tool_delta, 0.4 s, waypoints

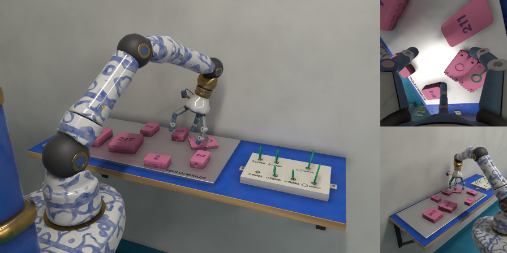R -8 528 1162, -34 94 -7, 93 35 15, 109, tips 0 -62 147, 54 31 146, -54 31 147. Base. Camera 584, 0 40 92, 100 0 0

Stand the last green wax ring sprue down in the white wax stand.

R501524484487497441475t500512500i488493500m510494500 B500500500
